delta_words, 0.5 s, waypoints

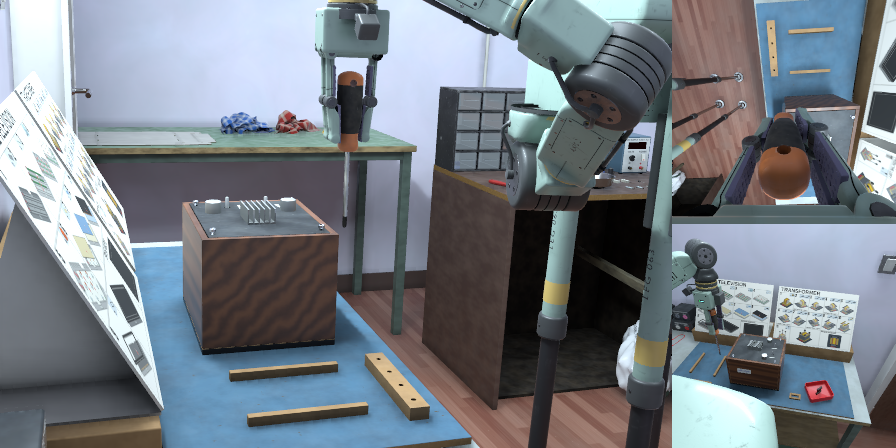R 20 124 1041, 0 100 -1, -97 0 -24, 29. Base. Camera 441, 1 24 97, 100 -4 0

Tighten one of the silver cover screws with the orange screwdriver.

R left 30 up 5 away 40 ccw 27 close 29 B500500500
